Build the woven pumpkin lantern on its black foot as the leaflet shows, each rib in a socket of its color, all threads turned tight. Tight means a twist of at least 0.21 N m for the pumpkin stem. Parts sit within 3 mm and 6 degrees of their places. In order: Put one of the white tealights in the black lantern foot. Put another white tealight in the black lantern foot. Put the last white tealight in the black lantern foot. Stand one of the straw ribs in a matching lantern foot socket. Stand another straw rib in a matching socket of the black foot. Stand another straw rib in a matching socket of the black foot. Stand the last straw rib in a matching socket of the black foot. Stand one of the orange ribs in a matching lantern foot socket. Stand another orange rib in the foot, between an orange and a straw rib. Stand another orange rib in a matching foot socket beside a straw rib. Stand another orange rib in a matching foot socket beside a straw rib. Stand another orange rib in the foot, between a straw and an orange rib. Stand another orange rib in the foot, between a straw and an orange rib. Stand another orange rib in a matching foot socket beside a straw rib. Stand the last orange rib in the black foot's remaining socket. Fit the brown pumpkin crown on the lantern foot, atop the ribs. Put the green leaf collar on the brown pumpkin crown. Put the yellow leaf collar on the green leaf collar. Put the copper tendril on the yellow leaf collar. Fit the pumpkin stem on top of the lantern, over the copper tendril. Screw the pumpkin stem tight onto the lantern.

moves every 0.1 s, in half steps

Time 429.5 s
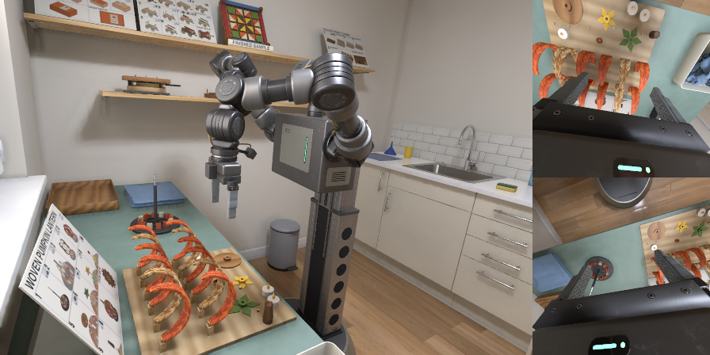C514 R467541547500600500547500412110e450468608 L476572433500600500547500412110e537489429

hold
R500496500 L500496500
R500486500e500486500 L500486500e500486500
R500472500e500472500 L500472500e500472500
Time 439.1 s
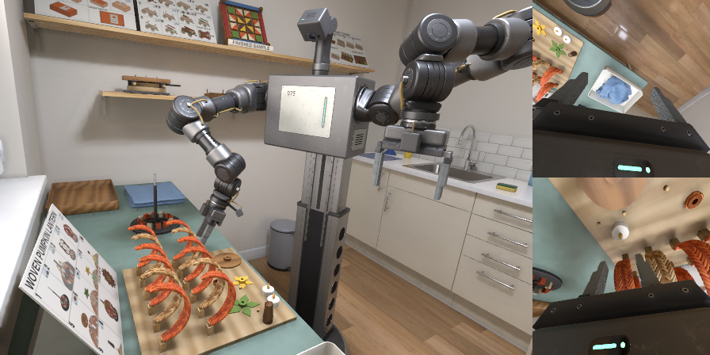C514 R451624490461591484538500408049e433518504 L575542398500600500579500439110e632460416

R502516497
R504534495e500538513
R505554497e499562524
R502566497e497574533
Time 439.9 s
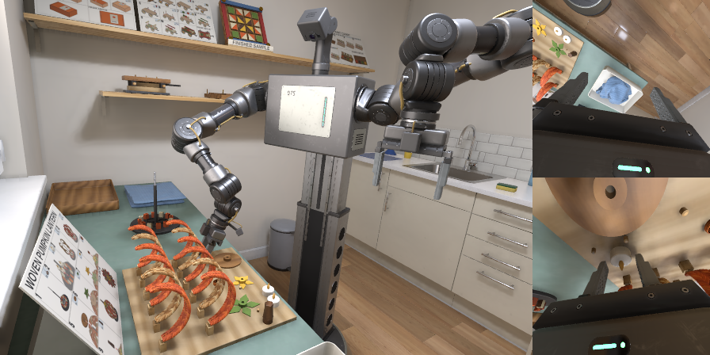C514 R452641489461591484538500408049e434536511 L575542398500600500579500439110e632460416

R502518501
hold
hold
R500498500500500500460
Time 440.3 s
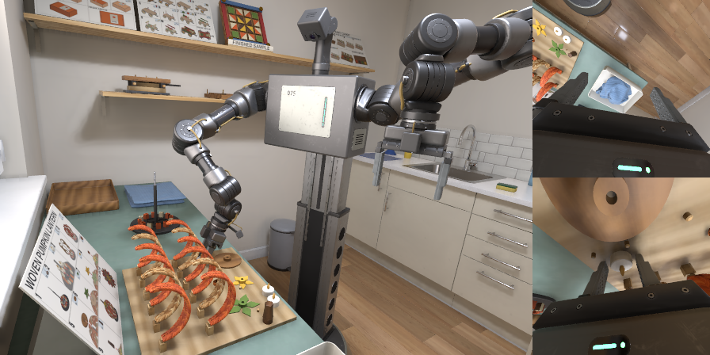C514 R452644489461591484538500408049e434538511 L575542398500600500579500439110e632460416

R500498500500500500460
R500500500500500500460
R500500500500500500464
hold
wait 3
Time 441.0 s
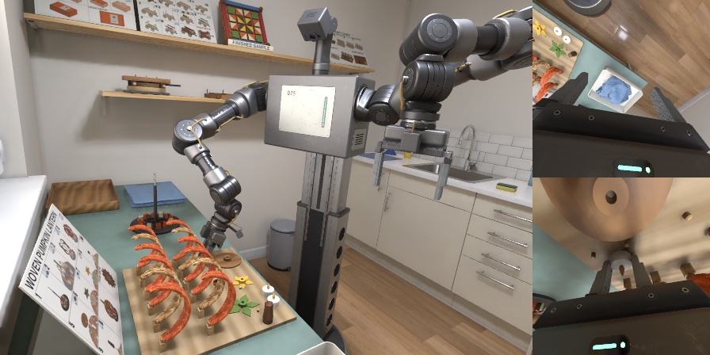C514 R452644489461591484538500408034e434538511 L575542398500600500579500439110e632460416

R500478500
R500452500
R500420500
R499398502500502500500e484426478
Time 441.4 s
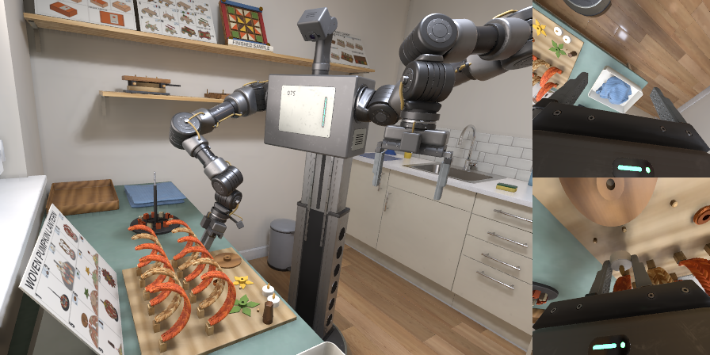C514 R452632489461591483539500408034e432532510 L575542398500600500579500439110e632460416

R499376507497506498500e486394469
R498374522495518493500e478396486
R496402558485546483500
R488442593474574472500
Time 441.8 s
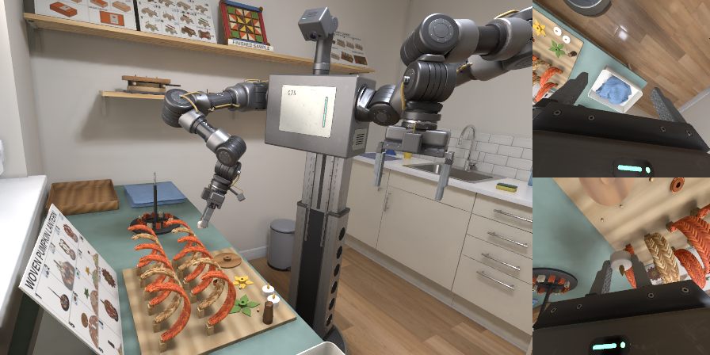C514 R452610496466593484518490402034e426513509 L576542397500600500579500439110e632460416

R480482609469590465500
R470504609468598463500
R459516595472602461500
R446516582475604460500e414502723
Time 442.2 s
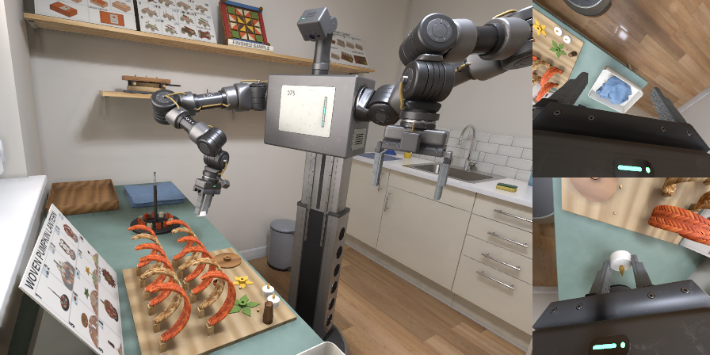C514 R444610517480597484447475419034e408515537 L575542398500600500579500439110e632460416

R432514564480602461500e443490725
R418512550484602462500e470488710
R402512535488602460500e491484676
R387512521491602460500e503482632
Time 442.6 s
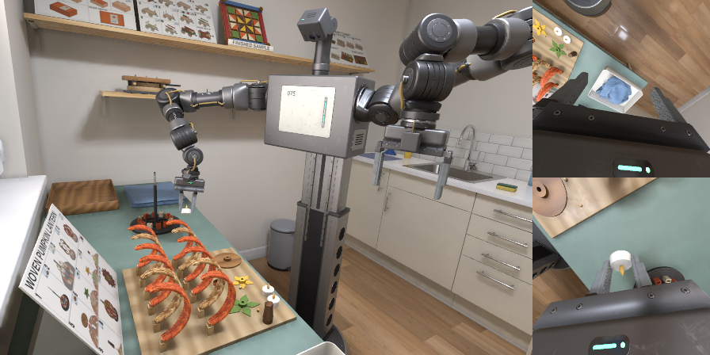C514 R427613526495598484403492479034e400512577 L576542398500600500579500439110e632461416

R377510511495604461500e506482583
R377510508500604462500
R385508517504604462500
R400504531508602463500
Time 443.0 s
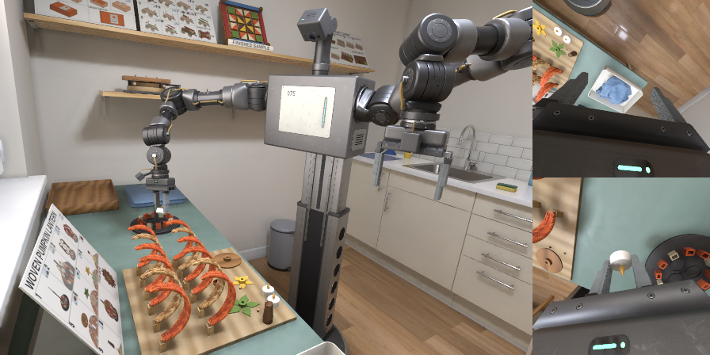C514 R402615528510598483415518550034e401510590 L575542398500600500579500439110e632461416

R411500545512602461500
R420500554516602460500
R424500558521602460500
R426500559525600461500
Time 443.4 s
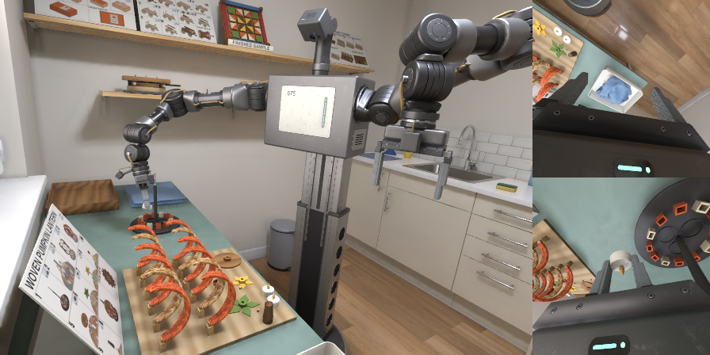C514 R386615539525595482478524594034e401512592 L575542398500600500579500439110e632460416

R430498554528594464500
R435500551530586465500
R449500539525568471500
R462500529519550479500e500526422
